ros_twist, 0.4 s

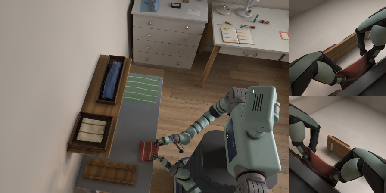R 454 -46 831, 85 34 -40, 40 6 91, 1, tips 12 27 106, 17 40 105, 3 42 107. L 457 34 831, 84 -38 -40, -40 8 -91, 0, tips 13 -29 106, 18 -40 105, 2 -39 106. Base. Camera 515 457 2111, 3 -55 -83, -99 -11 4

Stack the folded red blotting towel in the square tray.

right_twist: {linear: {x: 0.025, y: 0.002, z: 0.078}, angular: {x: 0.00, y: 0.08, z: 0.00}}
right_gripper: {position: 0.000}
right_thumb: {thumb_x: 0.000, thumb_y: 0.000, thumb_z: 0.000}
right_index: {index_x: 0.000, index_y: 0.000, index_z: 0.000}
right_middle: {middle_x: 0.000, middle_y: 0.000, middle_z: 0.000}
left_twist: {linear: {x: 0.025, y: 0.002, z: 0.079}, angular: {x: 0.01, y: 0.08, z: 0.00}}
left_gripper: {position: 0.000}
left_thumb: {thumb_x: 0.000, thumb_y: 0.000, thumb_z: 0.000}
left_index: {index_x: 0.000, index_y: 0.000, index_z: 0.000}
left_middle: {middle_x: 0.000, middle_y: 0.000, middle_z: 0.000}
cmd_vel: {linear: {x: 0.000, y: 0.000}, angular: {z: 0.000}}
